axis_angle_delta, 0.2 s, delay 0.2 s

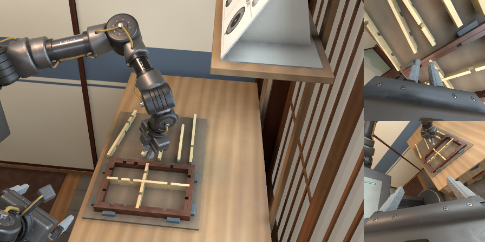R 481 -71 1113, -23 78 -59, 93 -1 -38, 110. L 483 397 873, -29 8 -95, 80 -52 -29, 22. Base. Camera 952 -467 1804, -29 72 -63, 92 40 3

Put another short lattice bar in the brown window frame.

right position: 0.0 0.0 0.0
left position: -0.2 8.5 -0.1; rotation: 0.51 -0.33 0.80 40.8
